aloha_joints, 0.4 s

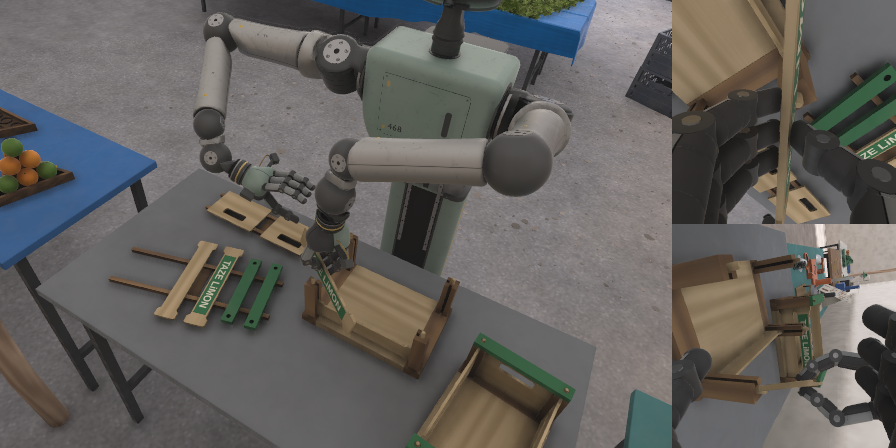R joints 56 93 -83 125 -32 51 43, 313 -207 1038, -13 94 -31, 9 33 94, 99, tips 0 -59 145, 23 58 147, 0 58 147, -23 58 147. L joints 110 5 -109 104 -61 18 -26, 423 -74 1011, -8 -12 -99, 80 -60 1, 0, tips 0 11 144, 23 -7 146, 0 -7 146, -23 -6 146. Torso joints 782. Base. Camera 1062 263 1827, -65 -32 -69, -49 87 6
[1.919, 0.090, -1.900, 1.816, -1.060, 0.322, -0.456, 0.00, 0.000, 0.011, 0.144, 0.023, -0.007, 0.146, 0.000, -0.007, 0.146, -0.023, -0.006, 0.146, 0.979, 1.615, -1.454, 2.183, -0.565, 0.893, 0.745, 0.79, 0.000, -0.059, 0.145, 0.023, 0.058, 0.147, 0.000, 0.058, 0.147, -0.023, 0.058, 0.147, 0.782, 0.000, 0.000, 0.000]

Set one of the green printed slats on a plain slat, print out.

[1.910, 0.187, -1.915, 1.834, -1.168, 0.372, -0.083, 0.00, 0.000, -0.012, 0.130, 0.023, 0.007, 0.139, 0.000, 0.006, 0.139, -0.023, 0.009, 0.139, 0.960, 1.663, -1.474, 2.277, -0.543, 0.878, 0.759, 0.79, 0.000, -0.059, 0.145, 0.023, 0.059, 0.146, 0.000, 0.058, 0.147, -0.023, 0.058, 0.147, 0.783, 0.000, 0.000, 0.000]
